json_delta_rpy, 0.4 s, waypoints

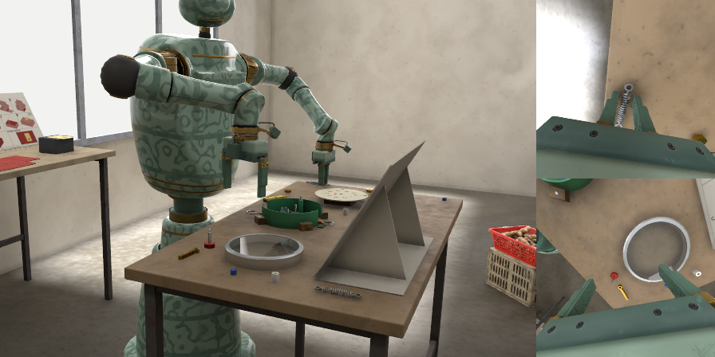R 375 -331 152, -1 0 -100, 95 -32 -1, 110. L 313 442 16, -1 0 -100, -5 -100 0, 25. Base. Camera 987 -1523 458, -41 89 -21, 91 42 2

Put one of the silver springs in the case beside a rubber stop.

{"right": {"position": {"x": -0.2, "y": -0.2, "z": 0.0}}, "left": {"position": {"x": -0.1, "y": -0.1, "z": -1.9}, "rotation": {"roll": 0.3, "pitch": -0.1, "yaw": 0.0}}, "base": {"forward": 0.0, "left": -0.2, "turn_left": 0.0}}
